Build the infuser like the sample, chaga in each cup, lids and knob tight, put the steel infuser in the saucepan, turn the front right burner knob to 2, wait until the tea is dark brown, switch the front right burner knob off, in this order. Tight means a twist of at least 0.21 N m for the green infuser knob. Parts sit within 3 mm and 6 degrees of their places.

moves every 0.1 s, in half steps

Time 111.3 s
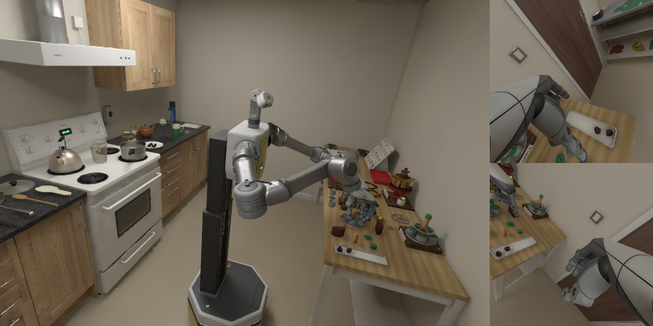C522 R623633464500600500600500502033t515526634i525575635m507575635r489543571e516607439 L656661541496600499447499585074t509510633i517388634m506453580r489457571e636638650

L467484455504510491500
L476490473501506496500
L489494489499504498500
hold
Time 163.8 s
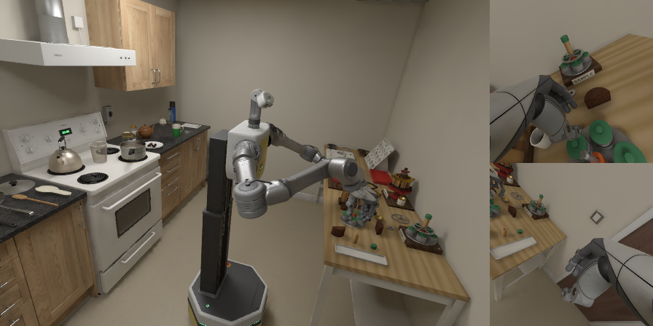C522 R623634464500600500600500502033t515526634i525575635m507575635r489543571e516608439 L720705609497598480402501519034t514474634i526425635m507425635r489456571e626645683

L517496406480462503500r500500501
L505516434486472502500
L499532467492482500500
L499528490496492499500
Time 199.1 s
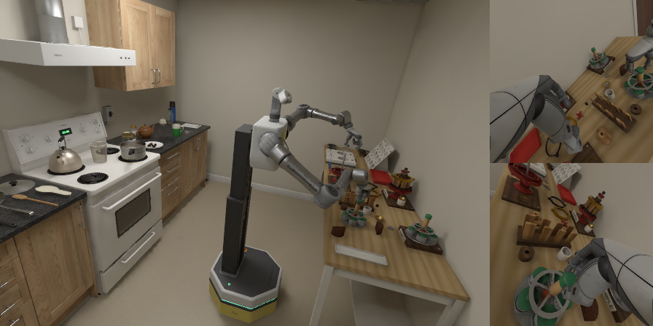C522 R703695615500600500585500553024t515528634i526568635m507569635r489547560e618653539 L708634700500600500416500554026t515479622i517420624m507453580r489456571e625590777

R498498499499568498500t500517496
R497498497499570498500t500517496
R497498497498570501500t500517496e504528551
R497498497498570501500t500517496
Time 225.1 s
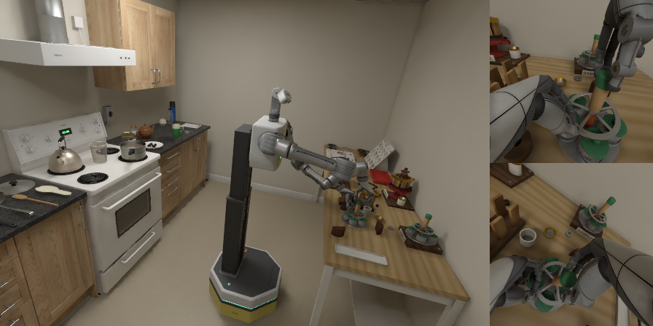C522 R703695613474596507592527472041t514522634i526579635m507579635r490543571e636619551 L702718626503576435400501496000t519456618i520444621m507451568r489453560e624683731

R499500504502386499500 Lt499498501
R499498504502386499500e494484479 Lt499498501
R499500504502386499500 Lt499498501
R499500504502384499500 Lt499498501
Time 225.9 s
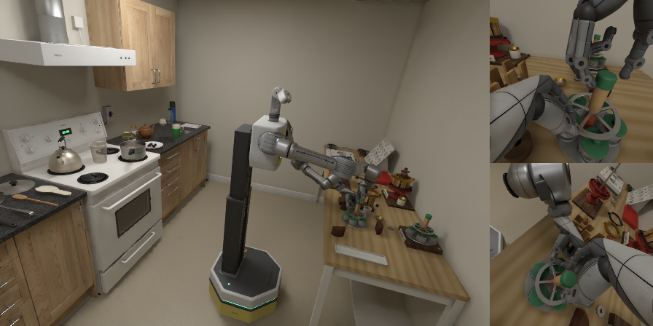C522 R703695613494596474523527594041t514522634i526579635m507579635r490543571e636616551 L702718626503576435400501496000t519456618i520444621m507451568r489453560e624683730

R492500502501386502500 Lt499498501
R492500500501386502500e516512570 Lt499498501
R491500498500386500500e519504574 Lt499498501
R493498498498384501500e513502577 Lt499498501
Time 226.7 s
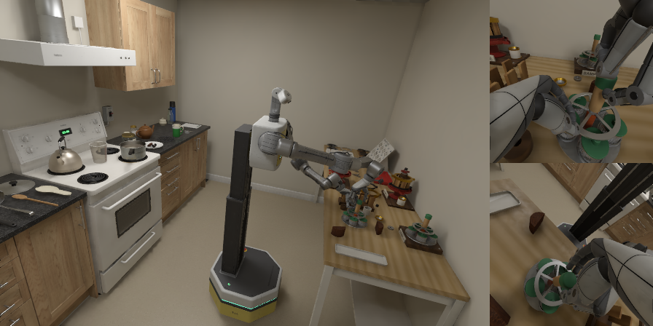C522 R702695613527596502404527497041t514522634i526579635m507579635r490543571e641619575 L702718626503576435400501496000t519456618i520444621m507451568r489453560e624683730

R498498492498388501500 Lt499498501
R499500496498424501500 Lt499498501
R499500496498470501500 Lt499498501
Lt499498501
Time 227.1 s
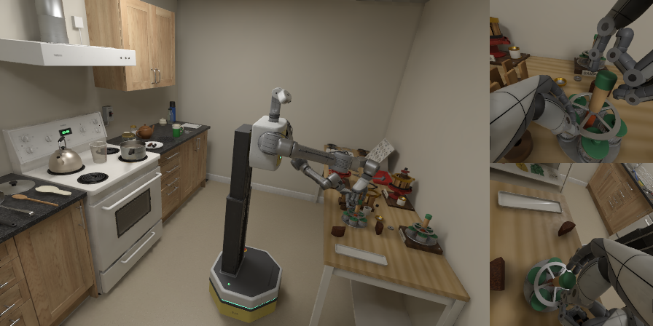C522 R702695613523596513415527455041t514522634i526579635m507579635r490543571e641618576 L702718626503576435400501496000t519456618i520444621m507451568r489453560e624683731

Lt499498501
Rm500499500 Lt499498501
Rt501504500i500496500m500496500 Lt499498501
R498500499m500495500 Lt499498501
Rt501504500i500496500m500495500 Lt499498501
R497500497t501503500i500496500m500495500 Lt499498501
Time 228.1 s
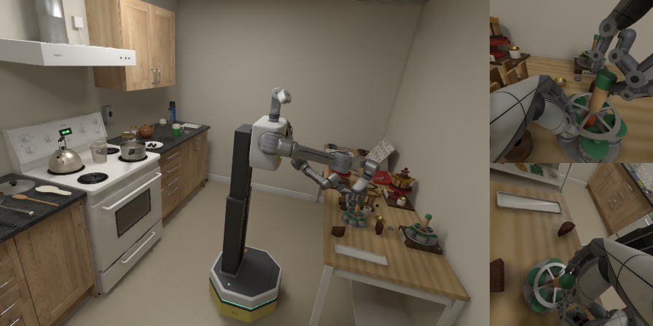C522 R702695613524596513415527456030t514524634i526571635m507569635r490543571e641618575 L702718626503576435400501496000t519456618i520444621m507451568r489453560e624683731

R498500499500522500500i500496500m500501500e499498504 Lt499498501
R496500501500550500500i500496500 Lt499498501
R497500505500578500500i500495500m500501500 Lt499498501
R500500506500600500500t501505500i499500500m500498500e500506500 Lt499498501
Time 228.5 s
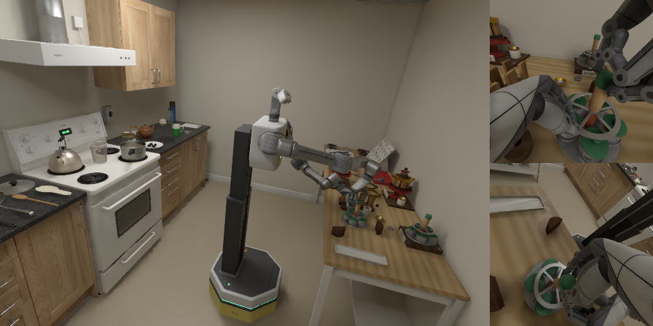C522 R701695613527596503405527488029t514522634i526566636m507569635r490543571e641619575 L702718626503576435400501496000t519456618i520444621m507451568r489453560e624683730

R500500508500612500500t501512498i499498499m500495498r500500499 Lt499498501
R502500508502614499500t502517497i498494498m500492497r500500497 Lt499498501
R504500507502612501500t501518496i499491497m499490496e491504455 Lt499498501
R505500505502612501500t501518496r500500497e491498446 Lt499498501
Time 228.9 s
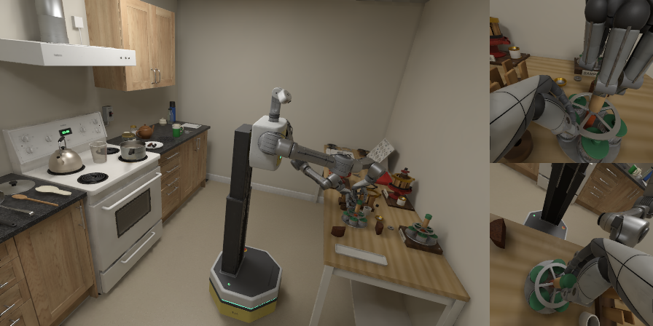C522 R702695614520596482428527564026t514525634i526566635m507569636r490543568e640620568 L702718626503576435400501496000t519456618i520444621m507451568r489453560e624683730

R507500502500614500500t501517496r500500497 Lt499498501
R508500500500614500500t501517496r500500497e484494434 Lt499498501
R510500497501612498500t501517496r500500497e487486439 Lt499498501
R509500495501612498500t501517496r500501497e486480444 Lt499498501
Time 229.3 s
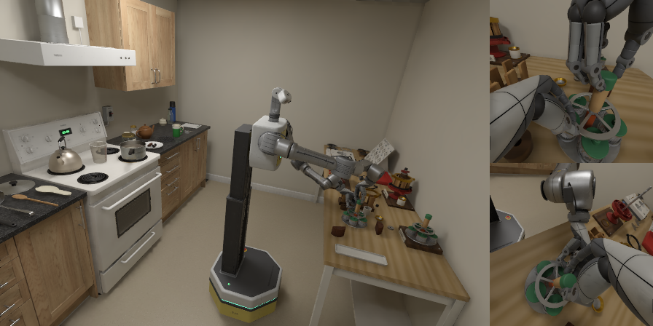C522 R703695614502596473491527596026t514526634i526566635m506569636r490543565e637618555 L702718626503576435400501496000t519456618i520444621m507451568r489453560e624683730

R509500493499612498500t501516496i498492497r500501497 Lt499498501
R508500492500614500500t501516496 Lt499498501
R506500490499614498500t500516496r500501498 Lt499498501
R505500488499612498500t500516496m500490496 Lt499498501
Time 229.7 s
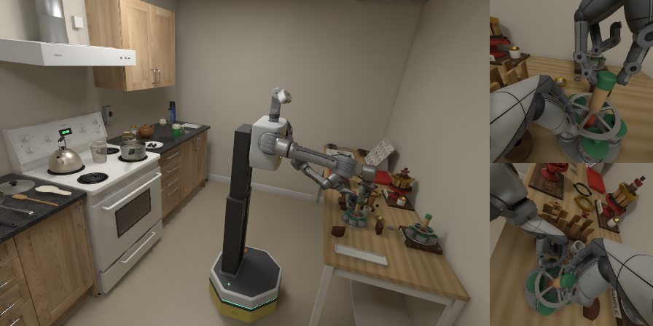C522 R704695614479596483573527562026t515526634i526567635m506569636r490544561e635614548 L702718626503576435400501496000t519456618i520444621m507451568r489453560e624683731

R503500487498612501500t500515496i498491497r499502499 Lt499498501
R500500485498614501500t500515496e503508510 Lt499498501
R498500486498614499500t500515496e505508517 Lt499498501
R496500487496614501500t500515496e509514531 Lt499498501
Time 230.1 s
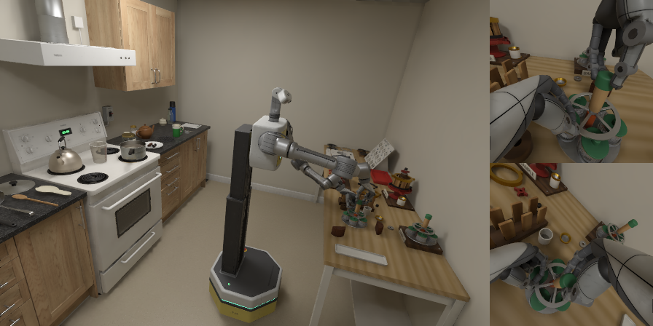C522 R704695613474596506595527486026t515527634i526567635m507570636r489546560e635615548 L702718626503576435400501496000t519456618i520444621m507451568r489453560e624683730

R494500485497614503500t500515496e511520540 Lt499498501
R492500488496614501500t500515496e510518545 Lt499498501
R489500489496612501500t500515496e512518549 Lt499498501
R487500491499614502500t500516496e510520551 Lt499498501
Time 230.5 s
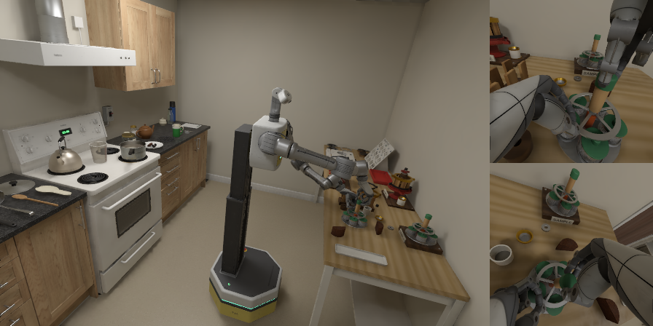C522 R704695613484596522560527425026t515526634i526567635m507569636r489546560e638619557 L702718626503576435400501496000t519456618i520444621m507451568r489453560e624683730

R488500493499614502500t500516496e509522556 Lt499498501
R488500495499610502500t500517496e506522552 Lt499498501
R491498498499574502500t500517496 Lt499498501
R496498499499528502500t500517496 Lt499498501
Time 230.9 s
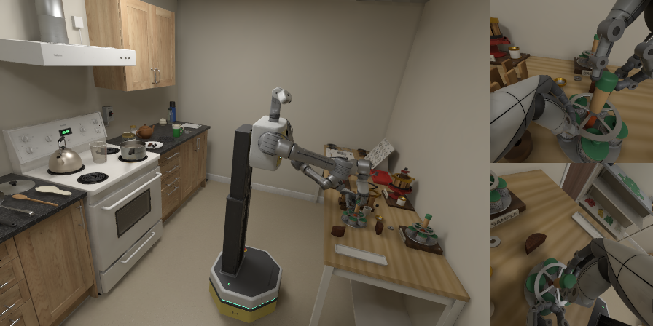C522 R703695612504596527486527405026t514525634i526566635m506568635r489546560e639623566 L702718626503576435400501496000t519456618i520444621m507451568r489453560e624683730

Rt500517496 Lt499498501
Rt500517496 Lt499498501
R499500498500500500500t500517496 Lt499498501
Rt499517496 Lt499498501
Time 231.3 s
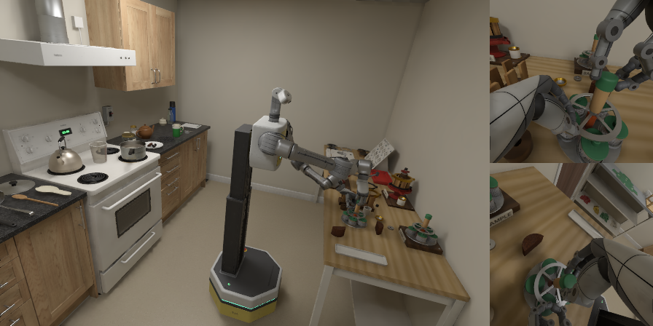C522 R703695612505596526479527406026t514525634i526566635m506568635r489546560e639623567 L702718626503576435400501496000t519456618i520444621m507451568r489453560e624683731

Rt499517496 Lt499498501
Rt499517496 Lt499498501
R499500498500500500500t499517496 Lt499498501
Rt499517496 Lt499498501
Rt499517496 Lt499498501
Rt499517496 Lt499498501
Rt499517496
Rt499510498i499496499m500495498
Rt500501500i500499500m500499500 Lt499498501
Rt500499500i500501500m500501500 Lt499498501
Lt499498501
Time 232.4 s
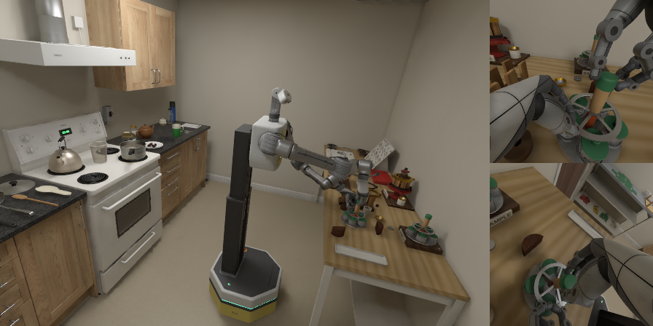C522 R703695612505596526479526406029t514523634i526567635m506569635r489546560e639623567 L702718626503576435400501496000t519456618i520444621m507451568r489453560e624683731

Rt500500499i500501500m500501500 Lt499498501
Rt500499500i500501500m500502500 Lt499498501
Rt499496500i500505500m500505500 Lt499498501
Rt499495500i500511500m500509500r500498505 Lt499498501
Rt500497500r500499506 Lt499498501
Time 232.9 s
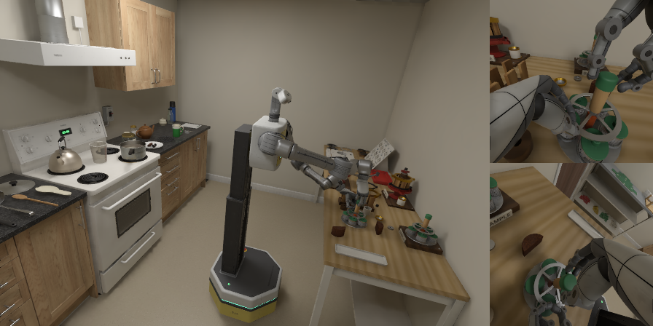C522 R703695612505596526479526406038t513520634i526573635m506575635r489546562e639624567 L702718626503576435400501496000t519456618i520444621m507451568r489453560e624683731

Rt500501500r500499506 Lt499498501
Rt500503500i499502500r501499505 Lt499498501
Rt501503500r501499505 Lt499498501
Rr500499503 Lt499498501
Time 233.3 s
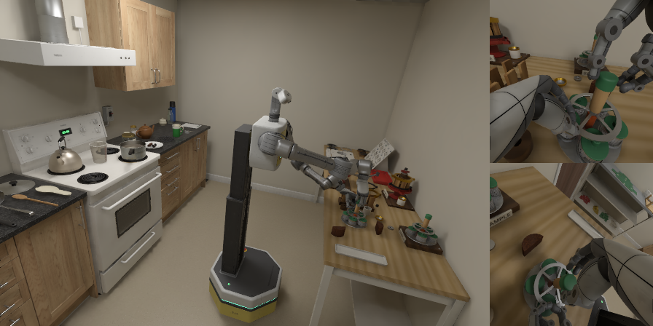C522 R703695612505596526479527406042t514521634i525579635m506579635r489544570e639624567 L702718626503576435400501496000t519456618i520444621m507451568r489453560e624683731

Lt499498501
R500498500500488500500 Lt499498501
R500498500499466498500 Lt499498501
R502498501501440498500 Lt499498501
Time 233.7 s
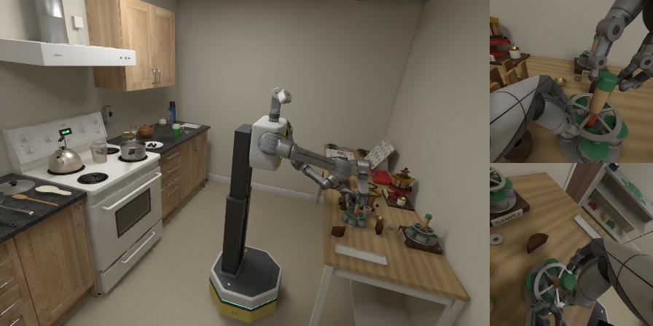C522 R703695612501596526496526404041t514522634i525579635m506579635r489544571e639623566 L702718626503576435400501496000t519456618i520444621m507451568r489453560e624683731

R503498503502412499500 Lt499498501
R505498503500394500500e493474454 Lt499498501
R505498503500386500500 Lt499498501
R503498503500384500500 Lt499498501
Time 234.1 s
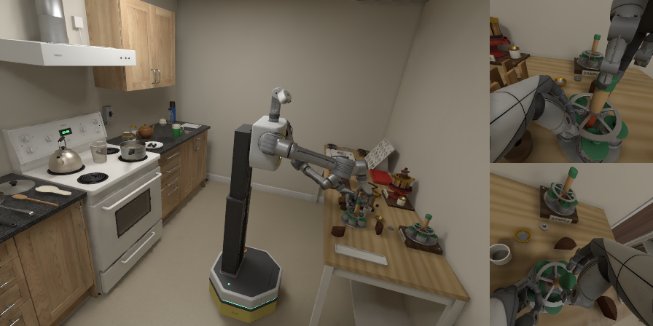C522 R703695613481596519566527430041t514522634i525579635m506579635r489543571e638619557 L702718626503576435400501496000t519456618i520444621m507451568r489453560e624683731

R501500504502386499500e490484455 Lt499498501
R502500506502386499500 Lt499498501
R502498506502386499500 Lt499498501
R499500504502386499500e493486475 Lt499498501
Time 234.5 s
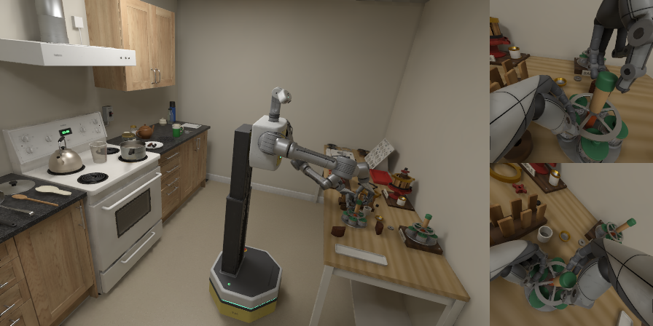C522 R703695613473596500596527495041t514522634i525579635m506579635r489543571e635615548 L702718626503576435400501496000t519456618i520444621m507451568r489453560e624683730

R499500504502386499500 Lt499498501
R499498504502386499500 Lt499498501
R499498504502390499500 Lt499498501
R497498503502390501500 Lt499498501
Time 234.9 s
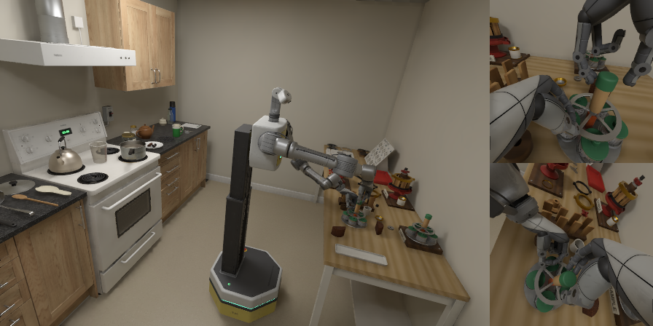C522 R703695613484596478560527575041t514522634i525579635m506579635r489543571e635613547 L702718626503576435400501496000t519456618i520444621m507451568r489453560e624683731

R495498504502388501500 Lt499498501
R495500504502386501500 Lt499498501
R494500502501386502500 Lt499498501
R494500500500386500500e519516569 Lt499498501
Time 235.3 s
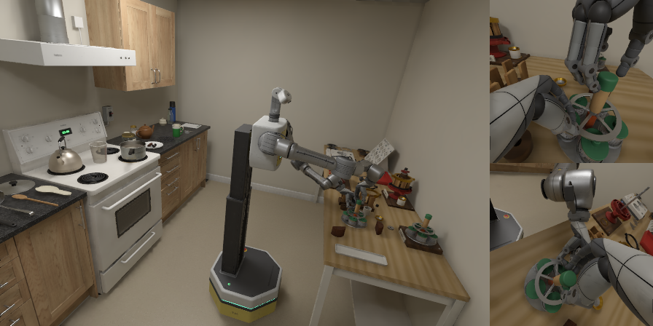C522 R703695613506596474481527595041t514522634i525579635m506579635r489543571e637618555 L702718626503576435400501496000t519456618i520444621m507451568r489453560e624683731

R492500500500386500500 Lt499498501
R493498498499386502500 Lt499498501
R493500496497386503500 Lt499498501
R493500498498386501500e509498570 Lt499498501
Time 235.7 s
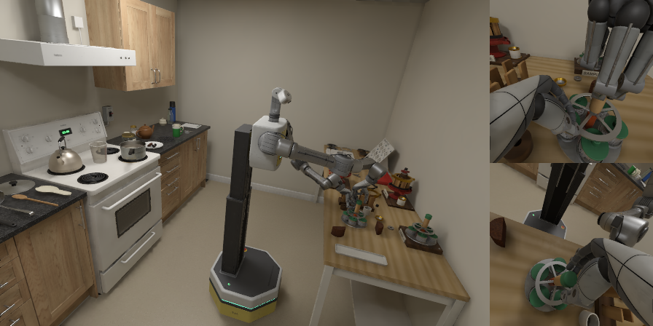C522 R702695613524596488416527547041t514522634i525579635m506579635r489543571e640620569 L702718626503576435400501496000t519456618i520444621m507451568r489453560e624683731

R495498495498386501500 Lt499498501
R498498492498386501500 Lt499498501
R498500492498386501500e503494526 Lt499498501
R498500494496402499500e503488512 Lt499498501
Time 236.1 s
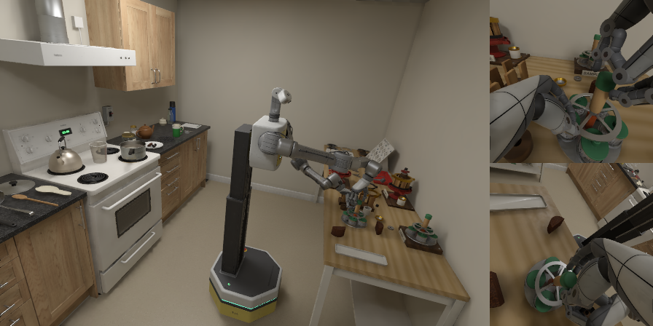C522 R702695613525596510409527468041t514522634i525579635m506579635r489543571e641618576 L702718626503576435400501496000t519456618i520444621m507451568r489453560e624683730

R499498496496448499500 Lt499498501
R499498498498486501500 Lt499498501
Lt499498501
R498500499 Lt499498501
Lt499498501
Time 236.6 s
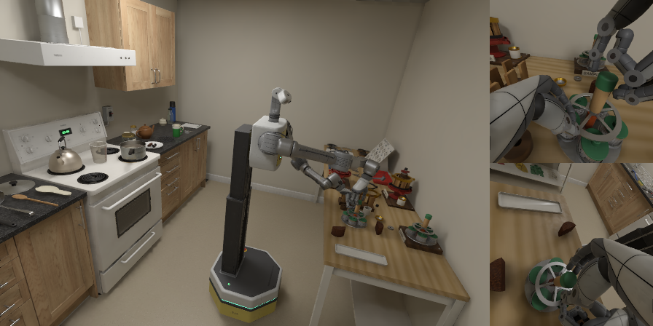C522 R702695613524596512415527455041t514522634i525579635m506579635r489543571e641617577 L702718626503576435400501496000t519456618i520444621m507451568r489453560e624683731

Lt499498501
Rt500502500i500498500m500497500 Lt499498501
R498500499t501504500i500496500m500495500 Lt499498501
Rt501504500m500495500 Lt499498501
R495500497t501504500i500496500m500495500 Lt499498501
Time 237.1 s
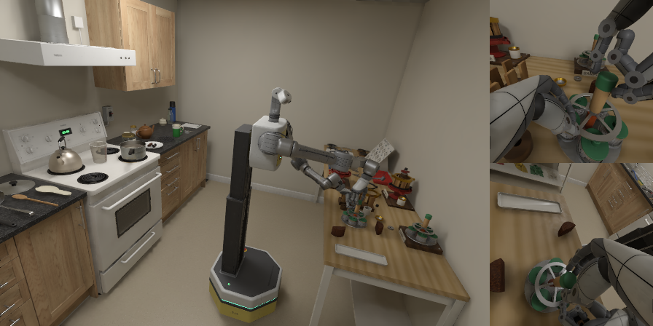C522 R702695613524596512414527456034t514525634i525576635m506574635r489543571e641617576 L702718626503576435400501496000t519456618i520444621m507451568r489453560e624683731

Rt501503500i500496500m500495500 Lt499498501
R497500497t500499500i500496500m500495500 Lt499498501
R495502497i500496500m500495500 Lt499498501
Ri500496500m501500500 Lt499498501
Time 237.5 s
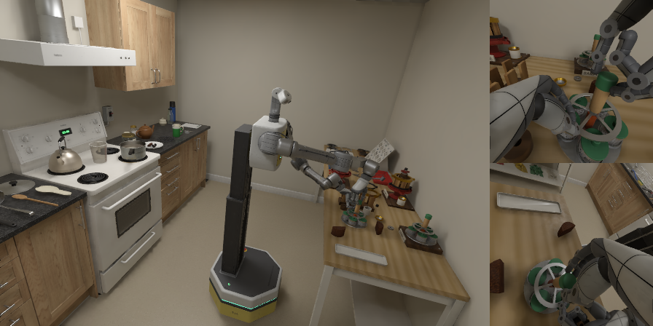C522 R701695613524596512414527456030t514524634i525571635m506569636r489543571e641617575 L702718626503576435400501496000t519456618i520444621m507451568r489453560e624683731

R496500499500510500500i500496500 Lt499498501
R496500501500536500500i500496500 Lt499498501
R497500503500564500500i500496500 Lt499498501
R498500507502590499500t501507499i500499500m499497499 Lt499498501
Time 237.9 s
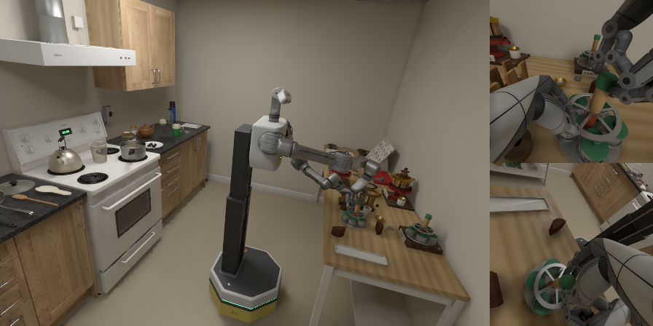C522 R701695613526596505406527479030t514522634i526567636m507570636r489543571e641618575 L702718626503576435400501496000t519456618i520444621m507451568r489453560e624683731

R500500508502606499500t501514498i499497499m499494498r500500498e497506488 Lt499498501
R502500506502612501500t502519496i499493497m499491497r500500497e498502478 Lt499498501
R504500505502614501500t501518496r500500497 Lt499498501
R504500505500614500500t502519496i499491497m500491497r500500497e492502448 Lt499498501
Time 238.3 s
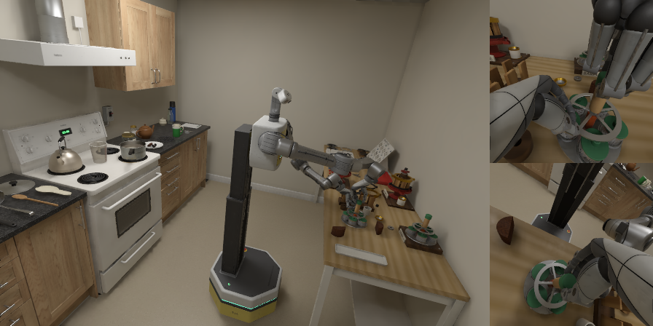C522 R701695614522596484421527555026t514525634i526567635m506568635r489544568e640619569 L702718626503576435400501496000t519456618i520444621m507451568r489453560e624683730

R505500503500614500500t501519496r500500497 Lt499498501
R506500500502612499500t501519496r500501497e489494437 Lt499498501
R508500498501612498500t501519496r500501497 Lt499498501
R507500496501614498500t501518495r500501497 Lt499498501
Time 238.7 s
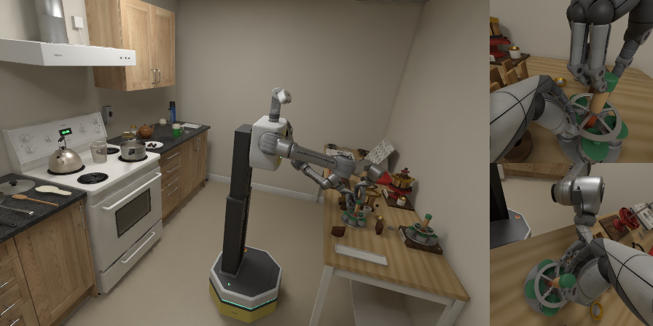C522 R702695614502596473490527596026t514526634i526567635m507569636r489544564e638617557 L702718626503576435400501496000t519456618i520444621m507451568r489453560e624683731

R507502494502614499500t501518495m500490496r500501497e488478451 Lt499498501
R506502492502612499500t501518496 Lt499498501
R504502493499612498500t501518496i498491497r500501498 Lt499498501
R504502491499614498500t501517496r500501499 Lt499498501
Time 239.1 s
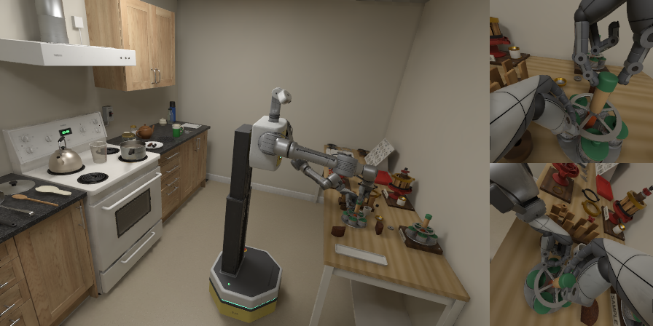C522 R703695614483596479558527577026t515526634i526567635m507569636r489545561e636612548 L702718626503576435400501496000t519456618i520444621m507451568r489453560e624683731

R501502489500614500500t501517496m499489496 Lt499498501
R499502488500614500500t501517496 Lt499498501
R499502488498612501500t501517496e504510515 Lt499498501
R497502488498612501500t501517496i498490497e510510528 Lt499498501
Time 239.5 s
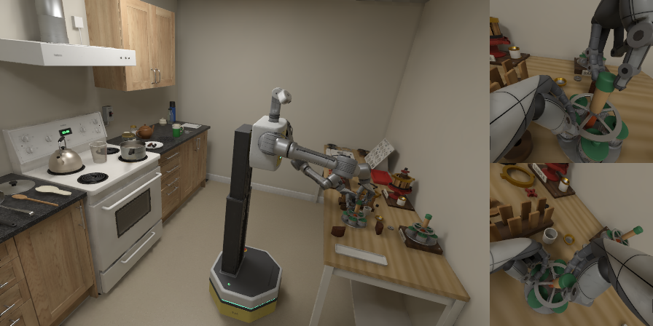C522 R704695613473596503596527496026t515526634i526567635m507569636r489546560e635614548 L702718626503576435400501496000t519456618i520444621m507451568r489453560e624683731

R495502489498614501500t501517496e512512536 Lt499498501
R493502490498614501500t501517496 Lt499498501
R492502492499614502500t501518496 Lt499498501
R490500493499614502500t501518496e513520554 Lt499498501
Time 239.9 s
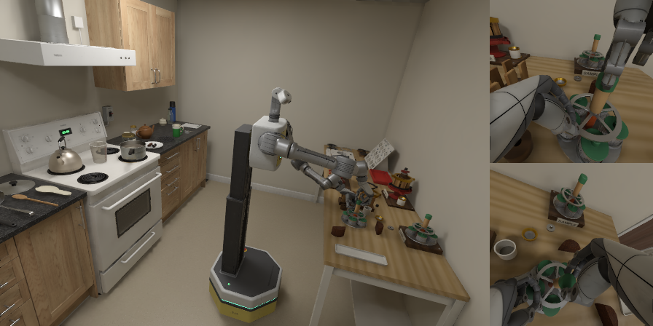C522 R703695612484596522559527424026t514526634i526567635m507568636r489546560e637618555 L702718626503576435400501496000t519456618i520444621m507451568r489453560e624683731

R488500495499612502500t501518495i498491497e511518555 Lt499498501
R489500497499612502500t501518495e509522556 Lt499498501
R489500499499596502500t501518495e505520546 Lt499498501
R494500500499550502500t501519495m500491496 Lt499498501
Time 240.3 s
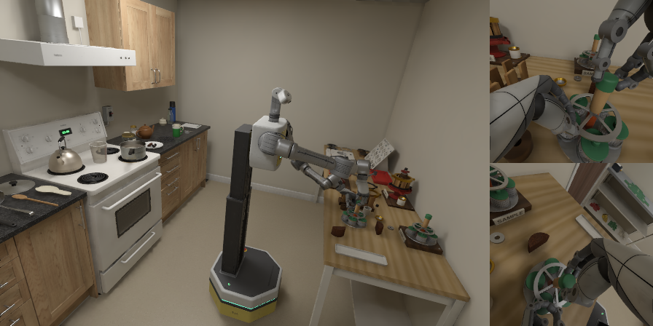C522 R702695612504596527486527405026t514525634i526566635m507568636r489546560e639622565 L702718626503576435400501496000t519456618i520444621m507451568r489453560e624683731

R498500499500514500500t501519495 Lt499498501
Rt501519495 Lt499498501
Rt501519495m499491496 Lt499498501
Rt501512498i499495499m499494498 Lt499498501
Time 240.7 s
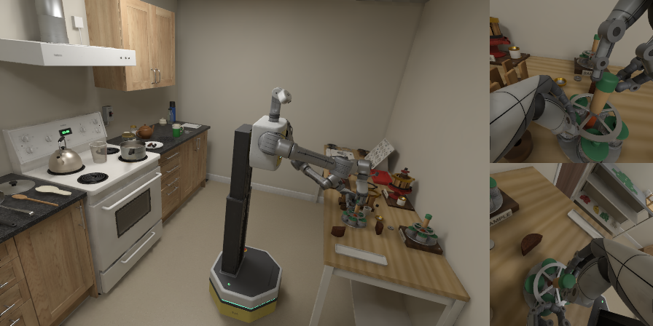C522 R702695612506596526479527406026t514525634i526566635m507568635r489546560e639622566 L702718626503576435400501496000t519456618i520444621m507451568r489453560e624683731

Rt500502500i500499500m500499500 Lt499498501
Rt500499500i500501500m501501500 Lt499498501
Lt499498501
Rt500500499i500501500m500502500 Lt499498501
Rt500499500i500501500 Lt499498501
Rt499496500i500504500m500504500 Lt499498501
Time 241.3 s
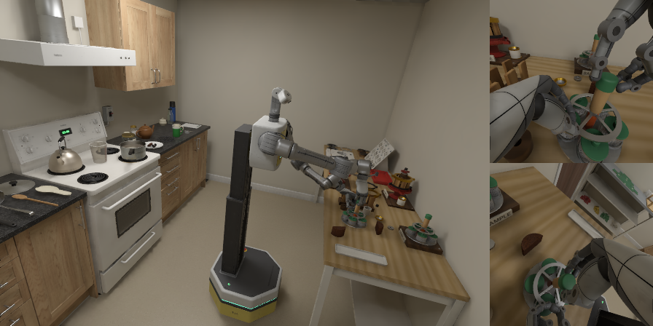C522 R702695612506596526480527406031t514522634i526569635m507570636r489546560e639622566 L702718626503576435400501496000t519456618i520444621m507451568r489453560e624683731

Rt499494500i500511500m500510500r500498504 Lt499498501
Rt500497500r500499506 Lt499498501
Rt500501500r500499506 Lt499498501
Rt501503500r500499506 Lt499498501
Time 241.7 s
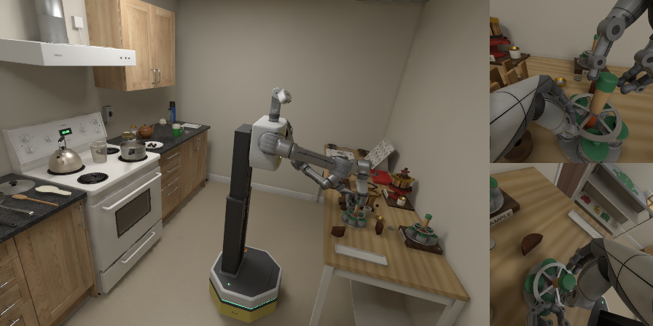C522 R702695612506596526480527406044t513519634i526579635m507579636r489545567e639622566 L702718626503576435400501496000t519456618i520444621m507451568r489453560e624683731

Rt501503500r500499505 Lt499498501
Rt500502500i499500500 Lt499498501
Lt499498501
Rt500501500 Lt499498501
Lt499498501
